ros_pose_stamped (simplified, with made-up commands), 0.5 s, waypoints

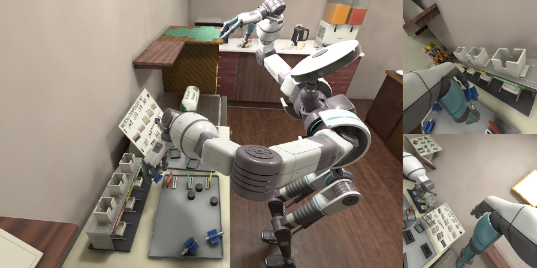R 463 -306 566, 48 -1 -88, 78 46 42, 119, tips 21 -14 152, 30 130 154, 6 130 155. L 772 261 148, -1 0 -100, -48 -88 1, 48, tips 22 -12 153, 21 -104 155, 9 -56 78. Base. Camera 535 927 867, 6 -80 -59, -100 -8 1
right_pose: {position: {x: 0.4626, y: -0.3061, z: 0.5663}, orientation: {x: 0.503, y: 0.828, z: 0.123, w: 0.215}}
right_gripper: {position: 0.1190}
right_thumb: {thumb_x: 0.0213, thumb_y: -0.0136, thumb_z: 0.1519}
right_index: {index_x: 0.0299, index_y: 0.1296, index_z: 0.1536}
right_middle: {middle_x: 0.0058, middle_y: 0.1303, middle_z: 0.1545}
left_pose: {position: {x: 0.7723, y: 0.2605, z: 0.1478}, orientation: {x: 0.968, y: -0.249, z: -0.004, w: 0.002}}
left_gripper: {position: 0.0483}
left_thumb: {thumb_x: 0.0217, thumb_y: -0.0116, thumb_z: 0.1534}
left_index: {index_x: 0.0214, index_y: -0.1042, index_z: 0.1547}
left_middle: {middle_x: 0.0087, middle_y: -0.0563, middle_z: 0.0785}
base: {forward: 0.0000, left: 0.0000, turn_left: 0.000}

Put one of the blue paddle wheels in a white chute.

right_pose: {position: {x: 0.4624, y: -0.3059, z: 0.5665}, orientation: {x: 0.503, y: 0.828, z: 0.123, w: 0.215}}
right_index: {index_x: 0.0300, index_y: 0.1295, index_z: 0.1536}
right_middle: {middle_x: 0.0057, middle_y: 0.1302, middle_z: 0.1545}
left_pose: {position: {x: 0.8324, y: 0.2228, z: 0.2237}, orientation: {x: 0.855, y: -0.519, z: 0.002, w: 0.000}}
left_gripper: {position: 0.0332}
left_thumb: {thumb_x: 0.0225, thumb_y: -0.0283, thumb_z: 0.1525}
left_index: {index_x: 0.0227, index_y: -0.0887, index_z: 0.1540}
left_middle: {middle_x: 0.0088, middle_y: -0.0564, middle_z: 0.0785}
base: {forward: -0.0002, left: -0.0001, turn_left: 0.000}
